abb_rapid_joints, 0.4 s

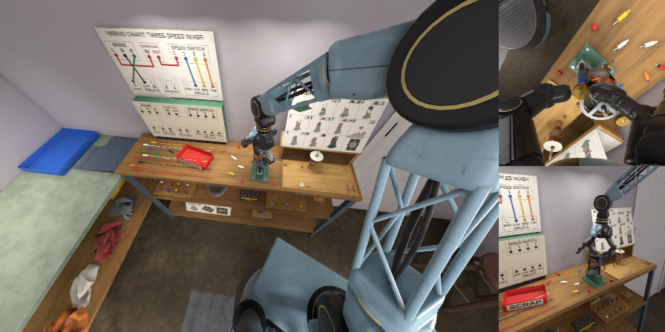R joints -33 24 20 109 -11 48 -3, 465 458 186, -1 0 -100, 48 88 0, 29, tips 0 -28 158, 30 124 157, 0 25 160, -30 124 157. Torso joints 530. Camera 14 242 805, 50 31 -81, 53 -85 0
MoveAbsJ [-32.8,24.3,20.1,109.2,-10.8,48.2,-3.1], vmax, fine, tool0;
g_MoveTo 29.4;
Set_thumb [0.0,-27.7,157.6];
Set_index [30.3,123.5,157.5];
Set_middle [0.0,25.1,160.4];
Set_ring [-30.3,123.8,157.5];
Set_torso [529.7];

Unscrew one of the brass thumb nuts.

MoveAbsJ [-32.4,24.4,20.5,109.1,-11.0,48.4,-4.7], vmax, fine, tool0;
g_MoveTo 20.1;
Set_thumb [0.0,-23.6,157.1];
Set_index [30.3,123.7,157.8];
Set_middle [0.0,18.5,158.8];
Set_ring [-30.3,123.7,157.7];
